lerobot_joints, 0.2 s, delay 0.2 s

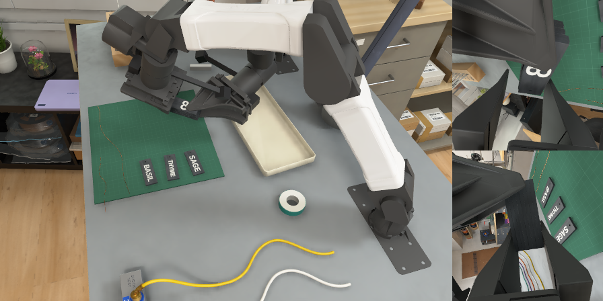R joints 59 8 147 -43 119 -93, 370 -15 94, 83 45 -33, -16 -37 -92, 31. L joints 37 36 64 55 69 8, 410 -43 102, 10 -52 -85, 57 73 -38, 46. Camera 476 586 640, -20 -64 -74, -96 28 1
{"right_j1.pos": 59.3, "right_j2.pos": 8.2, "right_j3.pos": 146.8, "right_j4.pos": -43.0, "right_j5.pos": 119.3, "right_j6.pos": -93.4, "right_grip.pos": 41, "left_j1.pos": 36.6, "left_j2.pos": 36.1, "left_j3.pos": 64.4, "left_j4.pos": 54.6, "left_j5.pos": 69.1, "left_j6.pos": 7.8, "left_grip.pos": 61}

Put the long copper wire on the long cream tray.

{"right_j1.pos": 59.3, "right_j2.pos": 8.2, "right_j3.pos": 146.8, "right_j4.pos": -43.0, "right_j5.pos": 119.3, "right_j6.pos": -93.4, "right_grip.pos": 38, "left_j1.pos": 35.9, "left_j2.pos": 36.8, "left_j3.pos": 58.5, "left_j4.pos": 59.3, "left_j5.pos": 68.6, "left_j6.pos": 6.7, "left_grip.pos": 61}
